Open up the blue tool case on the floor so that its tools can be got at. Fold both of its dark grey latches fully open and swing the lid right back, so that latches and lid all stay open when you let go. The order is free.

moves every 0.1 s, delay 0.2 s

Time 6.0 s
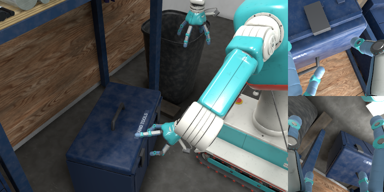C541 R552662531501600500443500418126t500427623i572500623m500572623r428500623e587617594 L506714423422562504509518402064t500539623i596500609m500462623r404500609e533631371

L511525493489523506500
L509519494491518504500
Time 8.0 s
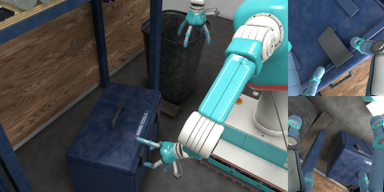C541 R552662531501600500443500418126t500427623i572500623m500572623r428500623e587617594 L503732425422557524471500404064t500539623i596500609m500462623r404500609e535640374

L491504503
L494500501
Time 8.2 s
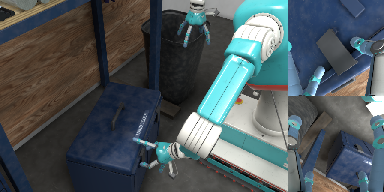C541 R552662531501600500443500418126t500427623i572500623m500572623r428500623e587617594 L499735427421557524471500404064t500539623i596500609m500462623r404500609e534644376

L496499501
hold
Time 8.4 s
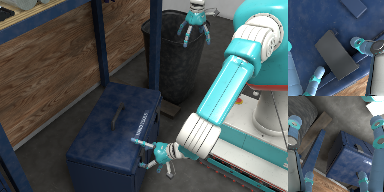C541 R552662531501600500443500418126t500427623i572500623m500572623r428500623e587617594 L498736427421557524471500404064t500539623i596500609m500462623r404500609e534644377

hold
Lt500492500m500509500
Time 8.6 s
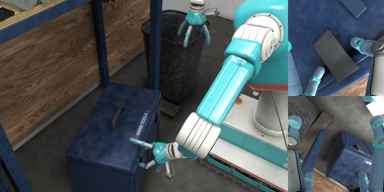C541 R552662531501600500443500418126t500427623i572500623m500572623r428500623e587617594 L497736427421557523471500404064t500539623i596500609m500462623r404500609e534644377

Lt500488500m500512500
Lm500512500
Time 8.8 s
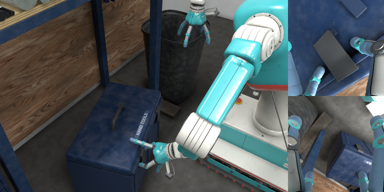C541 R552662531501600500443500418126t500427623i572500623m500572623r428500623e587617594 L497736427421557523471500404063t500539623i596500609m500462623r404500609e534644377

Lt500488500m500513500
Lt500488500m500513500
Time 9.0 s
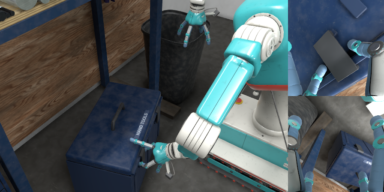C541 R552662531501600500443500418126t500427623i572500623m500572623r428500623e587617594 L497736427421557523472500404045t500529623i596500609m500471623r404500609e534644377

Lt500489500m500506500
Lt500495498m500508497
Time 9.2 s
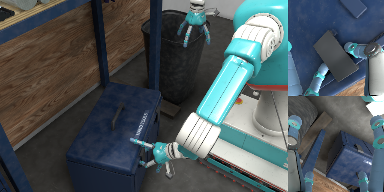C541 R552662531501600500443500418126t500427623i572500623m500572623r428500623e587617594 L497736427421557523472500404037t500526623i596500609m500476624r404500609e534644377

Lt500485492i498500502m500524487r502500502
Lt500477485i495500504m500536475r505500504
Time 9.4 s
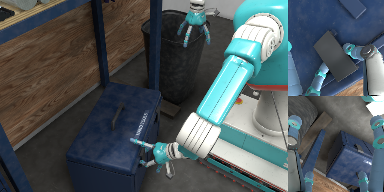C541 R552662531501600500443500418126t500427623i572500623m500572623r428500623e587617594 L498736427421557523472500404033t500523624i596500609m500476625r404500609e534644377

Lt500474484i493500505m500537473r507500505
Lt500474484i494500505m500536473r506500505
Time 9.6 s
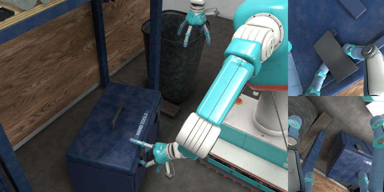C541 R552662531501600500443500418126t500427623i572500623m500572623r428500623e587617594 L497736427421557523472500404030t500522623i594500610m500479623r406500610e534644377

Lt500485491i495500504m500518487r505500504
Lt500493498i494500504m500508497r506500504
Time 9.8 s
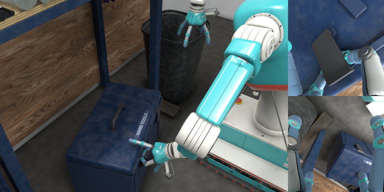C541 R552662531501600500443500418126t500427623i572500623m500572623r428500623e587617594 L497736428421557523471500404000t500508615i590500614m500500611r410500614e534644377

Lt500494498m500507498
Lt500508506i508500493m500484510r492500493
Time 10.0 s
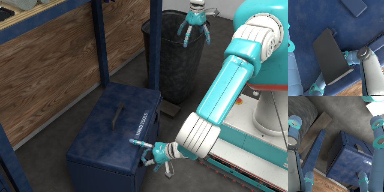C541 R552662531501600500443500418126t500427623i572500623m500572623r428500623e587617594 L497736428421557524471500404000t500508617i588500616m500500613r412500616e534644377

Li510500493m500481510r490500493
Li510500492m500481510r489500492
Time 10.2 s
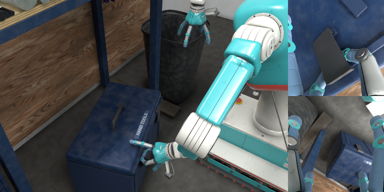C541 R552662531501600500443500418126t500427623i572500623m500572623r428500623e587617594 L497736428421557524471500404000t500508618i585500617m500500614r415500617e534644377

Li505500496m500492504
Lt500502501m500499501
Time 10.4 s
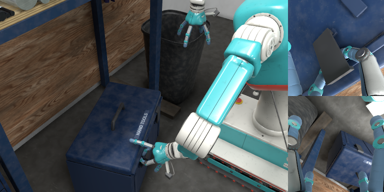C541 R552662531501600500443500418126t500427623i572500623m500572623r428500623e587617594 L497736428421557524471500404016t500514622i594500611m500485623r406500610e534644377

L501499500t500502500m500499500
L507500498
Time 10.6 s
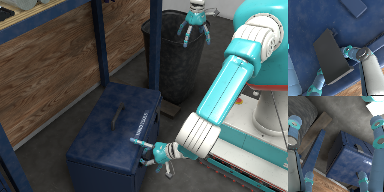C541 R552662531501600500443500418126t500427623i572500623m500572623r428500623e587617594 L497736427421557524471500404018t500515623i595500609m500483623r404500609e534644377

L513502497500500499500t500502500
L516505496m500500499
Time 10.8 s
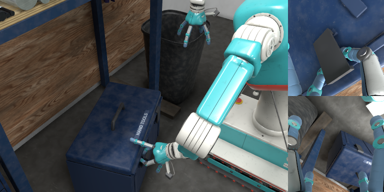C541 R552662531501600500443500418126t500427623i572500623m500572623r428500623e587617594 L498736427421557524471500404020t500516623i596500609m500483623r404500609e535644377

L516509496
L515513496t500499500
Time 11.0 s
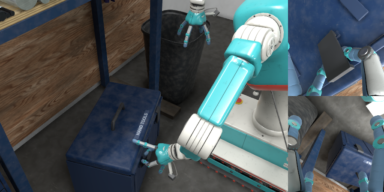C541 R552662531501600500443500418126t500427623i572500623m500572623r428500623e587617594 L501737426422557524471500404022t500518623i596500609m500483623r404500609e536645376

L512514497m500501500
L509512497t500496498i498500502m500506497r501500501
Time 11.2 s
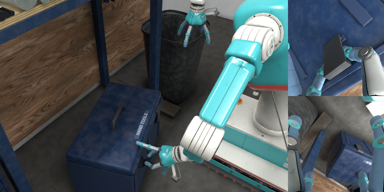C541 R552662531501600500443500418126t500427623i572500623m500572623r428500623e587617594 L505740426422557524471500404021t500518623i596500609m500483623r404500609e538647376

L505509498i495500504m500505498r503500502
L502505499t500498499r504500503
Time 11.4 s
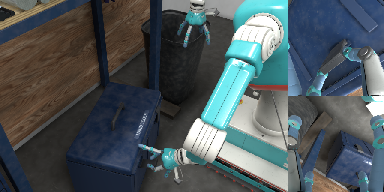C541 R552662531501600500443500418126t500427623i572500623m500572623r428500623e587617594 L506743425422557524471500404019t500517623i596500609m500484622r404500609e540650377

Lt500499500i496500503
Lt500498499i495500504m500503499r505500504
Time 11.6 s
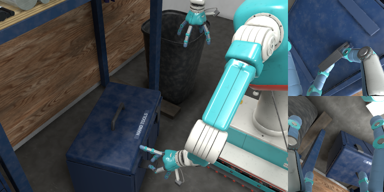C541 R552662531501600500443500418126t500427623i572500623m500572623r428500623e587617594 L507744425421557523471500404015t500515622i593500611m500487621r405500609e540650377

Lt500497499i495500504m500504499r505500504
L502500500r504500503
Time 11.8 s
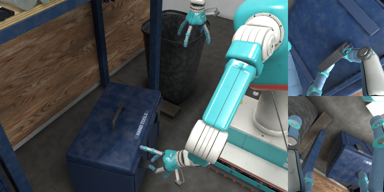C541 R552662531501600500443500418126t500427623i572500623m500572623r428500623e587617594 L507744425421556523471500404014t500515622i591500613m500487621r406500610e540651377

L502492500t500504501i499500500m500495501r502500502
L502482502t500517502i506500495m500480503r498500499
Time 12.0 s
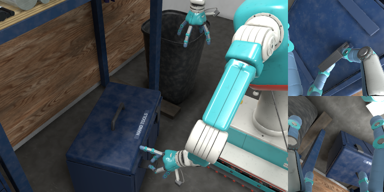C541 R552662531501600500443500418126t500427623i572500623m500572623r428500623e587617594 L507744425421557523471499404011t500514621i588500616m500490620r408500612e540651377

L501474508t500524502i508500494m500472503r495500496
L504473517t500520501i508500493e492489498
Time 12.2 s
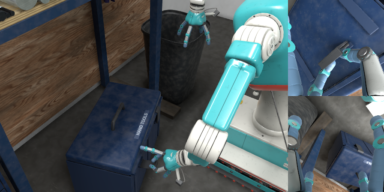C541 R552662531501600500443500418126t500427623i572500623m500572623r428500623e587617594 L507740425422557523471500404021t500519622i588500615m500485621r408500612e540648376

L508477529e494501505
L511483539e498512510
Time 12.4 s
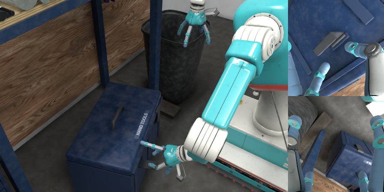C541 R552662531501600500443500418126t500427623i572500623m500572623r428500623e587617594 L508735428422558523471500404054t500535623i595500610m500468623r405500610e538645375

L513489544i503500497e501522515
L513493546i503500497e503527519
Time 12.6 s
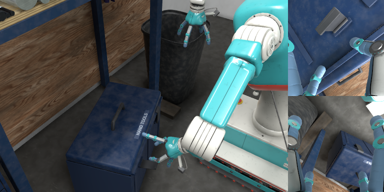C541 R552662531501600500443500418126t500427623i572500623m500572623r428500623e587617594 L510732434422558524471500404062t500538623i594500611m500463623r404500609e537646376

L513496546e505530522
L513497546e506530526
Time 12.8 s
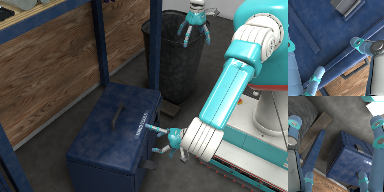C541 R552662531501600500443500418126t500427623i572500623m500572623r428500623e587617594 L513730446422558524471500404064t500539623i593500611m500462623r404500609e538653381

L512498547e506530529
L512498546e506529532
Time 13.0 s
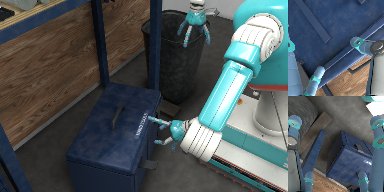C541 R552662531501600500443500418126t500427623i572500623m500572623r428500623e587617594 L515730454422558524471500404064t500539623i593500611m500462623r404500609e538656383

L512499546e507528534
L512499544e507525535
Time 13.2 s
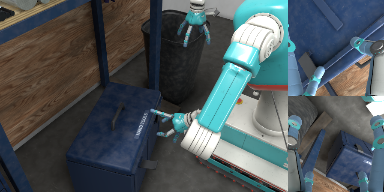C541 R552662531501600500443500418126t500427623i572500623m500572623r428500623e587617594 L519730466422558524471500404064t500539623i593500612m500462623r404500609e540666392

L509498538e506520531
L506498529e504514524
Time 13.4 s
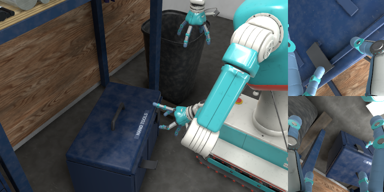C541 R552662531501600500443500418126t500427623i572500623m500572623r428500623e587617594 L521730474422558524471500404064t500539623i593500612m500462623r404500609e541669396

L503498515e502507513
Le501502504
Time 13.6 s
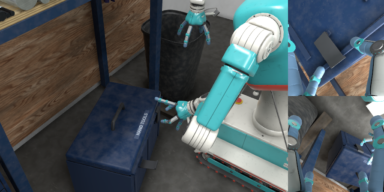C541 R552662531501600500443500418126t500427623i572500623m500572623r428500623e587617594 L522730481422558524471500404064t500539623i593500612m500462623r404500609e543673403

hold
hold
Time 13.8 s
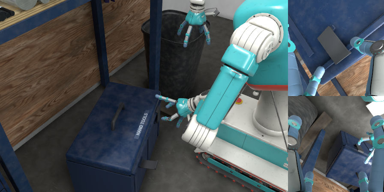C541 R552662531501600500443500418126t500427623i572500623m500572623r428500623e587617594 L523730484422558524471500404064t500539623i593500612m500462623r404500609e543675406

hold
L499500500
L494504504500499500500
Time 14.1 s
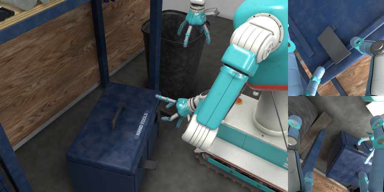C541 R552662531501600500443500418126t500427623i572500623m500572623r428500623e587617594 L523730483422558524471500404064t500539623i593500612m500462623r404500609e543675406

L488508509500498501500
L485510509
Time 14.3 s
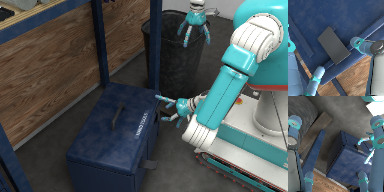C541 R552662531501600500443500418126t500427623i572500623m500572623r428500623e587617594 L522731484422558523471500404064t500539623i593500612m500462623r404500609e543675407

L485511507501499500500
L488508504501499500500
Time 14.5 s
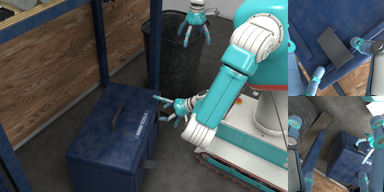C541 R552662531501600500443500418126t500427623i572500623m500572623r428500623e587617594 L519733486421557522473500404064t500539623i593500612m500462623r404500609e543676410

L492503503
L495500501
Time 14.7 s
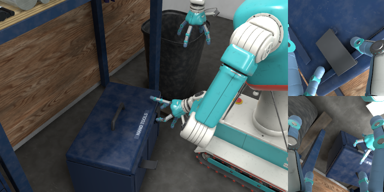C541 R552662531501600500443500418126t500427623i572500623m500572623r428500623e587617594 L516735487421557522473500404064t500539623i593500612m500462623r404500609e542676411

L497499501
L498499500
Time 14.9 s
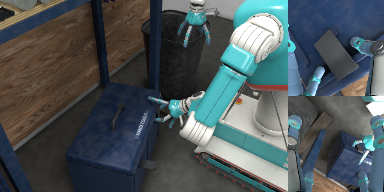C541 R552662531501600500443500418126t500427623i572500623m500572623r428500623e587617594 L514736488421557522473500404064t500539623i593500612m500462623r404500609e542676412

L499499500
Lm500499500
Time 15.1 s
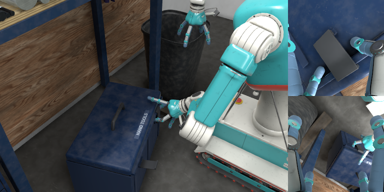C541 R552662531501600500443500418126t500427623i572500623m500572623r428500623e587617594 L514736488421557522473500404063t500539623i593500612m500462623r404500609e542676412

hold
Lt500495500m500504500
Lt500488500m500511501
Lt500488500
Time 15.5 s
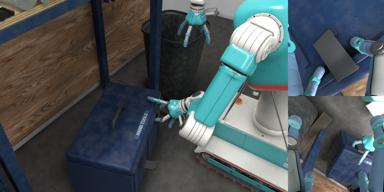C541 R552662531501600500443500418126t500427623i572500623m500572623r428500623e587617594 L514736488421557522473501404063t500538623i593500612m500462623r404500609e542676411

Lt500487500m500512500
Lt500487500m500513500
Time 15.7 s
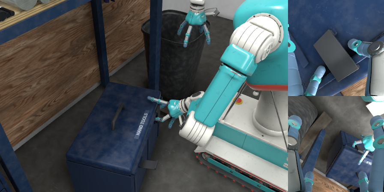C541 R552662531501600500443500418126t500427623i572500623m500572623r428500623e587617594 L514736488421557522473501404053t500532624i593500612m500466623r404500609e542676411

Lt500497499m500514499
Lt500490495i502500498m500514494r501500500
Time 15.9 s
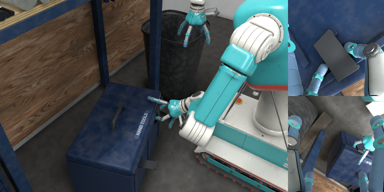C541 R552662531501600500443500418126t500427623i572500623m500572623r428500623e587617594 L514736488421557522473500404041t500526624i593500612m500471624r404500609e542676411

L499498502500500500500t500480488i500500499m500525484r503500502
Lt500471481i497500502m500533475r505500504
